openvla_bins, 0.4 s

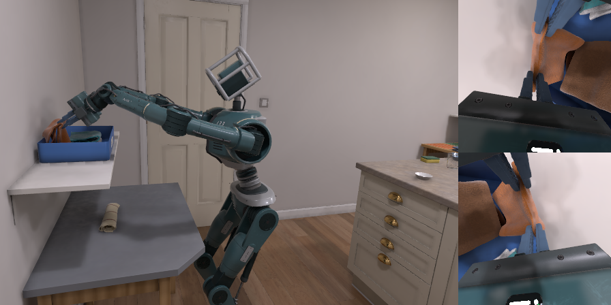R -645 -133 1247, -72 60 -34, -49 -79 -37, 7. L -619 -108 1167, -85 52 7, 50 78 38, 9. Base. Camera 1426, 4 -97 -24

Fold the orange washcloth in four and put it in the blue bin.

128 128 128 128 128 128 14 128 128 128 128 128 128 15 128 128 128
